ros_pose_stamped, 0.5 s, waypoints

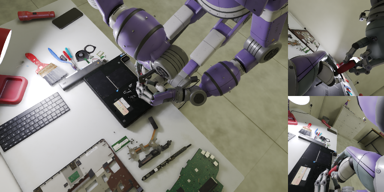R 359 64 162, 3 2 -100, -28 -96 -3, 12, tips 16 33 123, 24 58 125, 7 62 125, -10 37 59. L 362 61 107, 21 -98 -2, -98 -21 -5, 9, tips 16 -30 125, 21 -54 126, 4 -54 125, -10 -34 100. Base. Camera 655 340 788, -35 -30 -89, -76 65 8
right_pose: {position: {x: 0.3586, y: 0.0643, z: 0.1623}, orientation: {x: -0.990, y: 0.142, z: -0.013, w: 0.012}}
right_gripper: {position: 0.0120}
right_thumb: {thumb_x: 0.0161, thumb_y: 0.0333, thumb_z: 0.1233}
right_index: {index_x: 0.0240, index_y: 0.0582, index_z: 0.1247}
right_middle: {middle_x: 0.0065, middle_y: 0.0623, middle_z: 0.1252}
right_ring: {ring_x: -0.0098, ring_y: 0.0374, ring_z: 0.0590}
left_pose: {position: {x: 0.3624, y: 0.0611, z: 0.1068}, orientation: {x: 0.544, y: -0.461, z: 0.556, w: 0.427}}
left_gripper: {position: 0.0089}
left_thumb: {thumb_x: 0.0159, thumb_y: -0.0303, thumb_z: 0.1247}
left_index: {index_x: 0.0213, index_y: -0.0541, index_z: 0.1256}
left_middle: {middle_x: 0.0038, middle_y: -0.0543, middle_z: 0.1250}
left_ring: {ring_x: -0.0100, ring_y: -0.0342, ring_z: 0.0996}
base: {forward: 0.0000, left: 0.0000, turn_left: 0.000}

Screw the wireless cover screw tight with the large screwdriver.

right_pose: {position: {x: 0.3591, y: 0.0639, z: 0.1552}, orientation: {x: -0.990, y: 0.142, z: -0.013, w: 0.012}}
right_gripper: {position: 0.0000}
right_thumb: {thumb_x: 0.0171, thumb_y: 0.0547, thumb_z: 0.1151}
right_index: {index_x: 0.0220, index_y: 0.0496, index_z: 0.1213}
right_middle: {middle_x: 0.0058, middle_y: 0.0487, middle_z: 0.1194}
right_ring: {ring_x: -0.0099, ring_y: 0.0373, ring_z: 0.0589}
left_pose: {position: {x: 0.3631, y: 0.0605, z: 0.1068}, orientation: {x: 0.544, y: -0.461, z: 0.556, w: 0.427}}
left_gripper: {position: 0.0087}
left_thumb: {thumb_x: 0.0159, thumb_y: -0.0300, thumb_z: 0.1239}
left_index: {index_x: 0.0213, index_y: -0.0539, index_z: 0.1256}
left_middle: {middle_x: 0.0037, middle_y: -0.0536, middle_z: 0.1242}
base: {forward: 0.0000, left: 0.0002, turn_left: 0.000}
